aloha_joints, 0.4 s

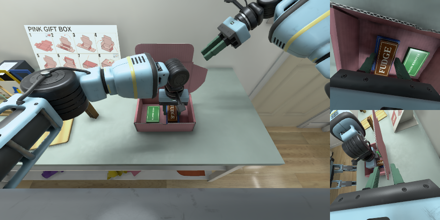R joints 116 31 -69 59 121 -89 -56, 626 -150 1048, -10 70 -70, 99 2 -12, 32. L joints 111 4 -94 74 85 -84 71, 525 -33 830, -1 1 -100, 0 100 1, 54. Torso joints 390. Base. Head 0 53. Camera 195 0 1285, 60 0 -80, 0 -100 0
[1.932, 0.065, -1.642, 1.287, 1.475, -1.468, 1.234, 0.49, 2.020, 0.546, -1.213, 1.037, 2.104, -1.547, -0.985, 0.30, 0.390, 0.000, 0.000, 0.000, -0.001, 0.925]

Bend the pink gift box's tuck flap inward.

[1.984, 0.081, -1.612, 1.342, 1.509, -1.515, 1.265, 0.49, 2.019, 0.546, -1.213, 1.038, 2.104, -1.546, -0.985, 0.30, 0.391, 0.000, 0.000, 0.000, -0.002, 0.925]
